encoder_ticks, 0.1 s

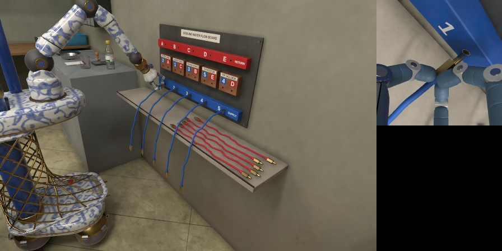R joints 0 41 -6 105 -38 -5 107, 675 -45 865, 62 -4 -78, 24 -94 24, 6, tips 0 -13 133, 6 3 125, -9 9 134. Torso joints 514. Base. Camera -50 -1236 1314, 56 69 -46, 79 -61 4
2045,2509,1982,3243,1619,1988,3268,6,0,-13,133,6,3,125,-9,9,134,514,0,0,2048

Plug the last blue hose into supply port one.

2044,2511,1980,3242,1621,1987,3268,0,0,-5,127,6,2,125,-2,-1,126,514,0,0,2048
